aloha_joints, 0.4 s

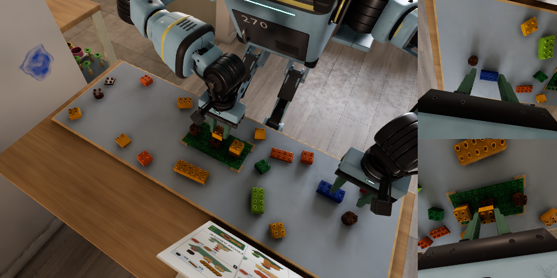R joints 132 5 -101 88 96 -81 81, 492 42 73, 0 -1 -100, 2 -100 1, 30. L joints 132 66 -93 101 93 -91 32, 520 389 119, 1 0 -100, -5 -100 0, 48. Torso joints 266. Base. Camera 877 240 660, -49 -29 -82, -53 85 1
[2.297, 1.146, -1.628, 1.766, 1.616, -1.595, 0.566, 0.44, 2.297, 0.092, -1.756, 1.543, 1.680, -1.406, 1.415, 0.28, 0.266, 0.000, 0.000, 0.000]

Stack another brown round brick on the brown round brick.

[2.238, 1.188, -1.697, 1.690, 1.569, -1.484, 0.434, 0.44, 2.294, 0.095, -1.758, 1.547, 1.676, -1.403, 1.414, 0.00, 0.265, 0.000, 0.000, 0.000]
